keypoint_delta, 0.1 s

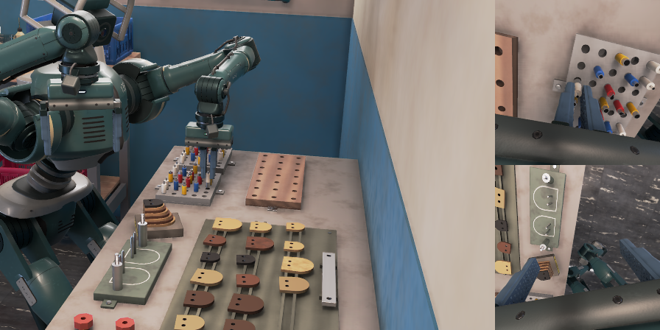R -283 393 1174, 0 100 0, -96 0 -28, 110. L -71 579 1564, -1 100 1, -99 -1 11, 10. Base. Camera 640, 1 33 94, 100 -4 0

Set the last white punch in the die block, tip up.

L500502499505500499496500500 B500500500
